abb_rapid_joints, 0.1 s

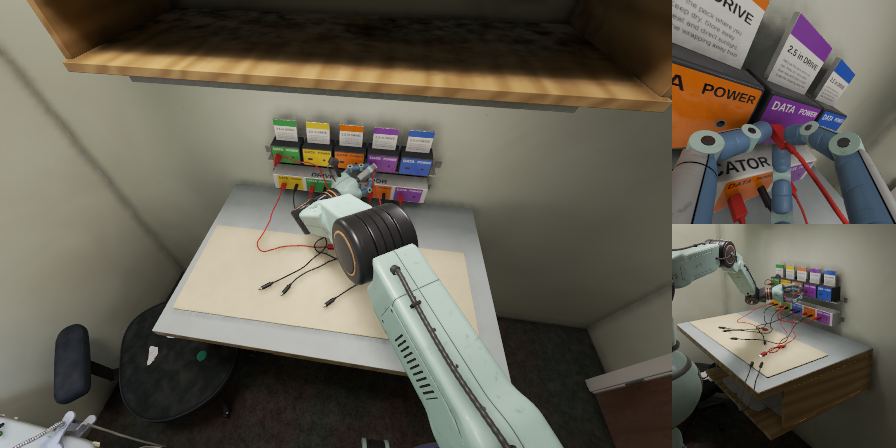R joints -33 70 60 72 -81 47, 716 206 1020, 79 -62 6, -62 -79 -2, 13, tips 0 -22 146, 11 2 144, -10 3 144. Torso joints 306. Base. Head 8 50. Camera 45 220 1555, 64 9 -76, 14 -99 0
MoveAbsJ [-33.4,69.8,59.9,72.3,-81.3,46.8], vmax, fine, tool0;
g_MoveTo 13.0;
Set_thumb [0.0,-21.8,146.3];
Set_index [10.8,2.2,143.6];
Set_middle [-10.2,2.9,143.5];
Set_torso [306.1];
Set_base [0.0,0.0,0.0];
Set_head [8.1,49.9];

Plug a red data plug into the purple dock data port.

MoveAbsJ [-33.3,70.1,59.1,72.1,-81.0,46.4], vmax, fine, tool0;
g_MoveTo 12.4;
Set_thumb [0.0,-19.8,146.8];
Set_index [14.8,5.6,141.6];
Set_middle [-13.7,6.4,141.5];
Set_base [0.1,0.0,0.0];
